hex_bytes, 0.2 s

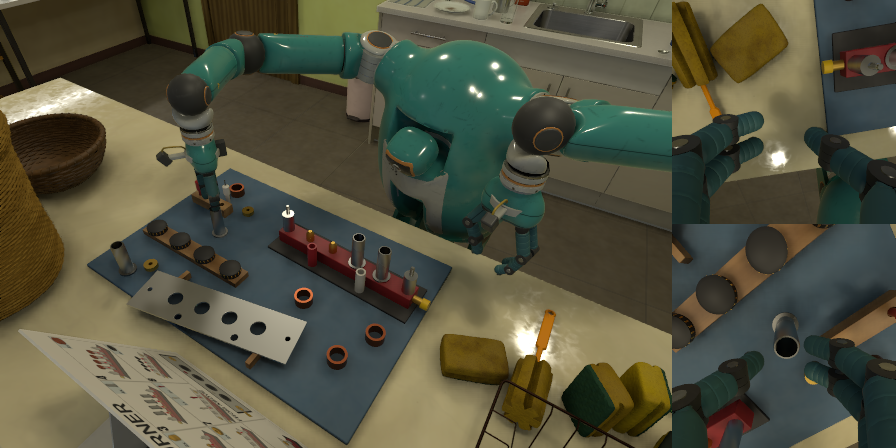R -250 569 700, 0 100 1, -39 -1 92, 31, tips 0 -25 145, 12 24 147, -12 24 146. L 267 493 474, 0 100 0, -69 0 73, 32, tips 0 25 145, 12 -24 147, -12 -24 147. Base. Camera 683, 2 67 74, 100 -2 0

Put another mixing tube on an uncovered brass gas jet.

7FA80E8DF80280D801C03800800800800800800800800800800800800800800800BEB800800800800800800800800800800800800
